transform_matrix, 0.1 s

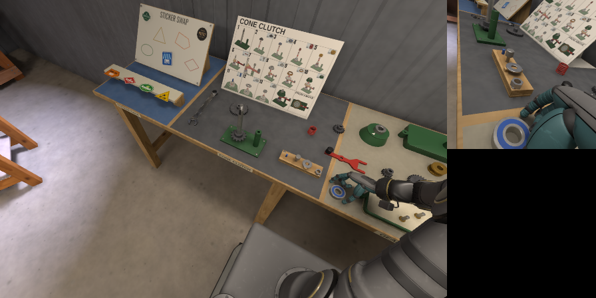R 408 -12 835, -30 30 -91, 71 71 0, 42, tips 13 2 105, 12 76 105, 5 37 62. Base. Camera 1 194 1459, 48 28 -83, 50 -87 0
matrix: -0.640 0.707 -0.301 0.408 0.640 0.707 0.300 -0.012 0.425 0.000 -0.905 0.835; gripper: 0.042; thumb: 0.013 0.002 0.105; index: 0.012 0.076 0.105; middle: 0.005 0.037 0.062
base: 0.000 0.000 0.000

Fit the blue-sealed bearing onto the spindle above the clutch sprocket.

matrix: -0.639 0.708 -0.300 0.407 0.641 0.706 0.300 -0.012 0.424 0.000 -0.905 0.833; gripper: 0.043; thumb: 0.013 0.001 0.105; index: 0.012 0.077 0.105; middle: 0.005 0.037 0.063
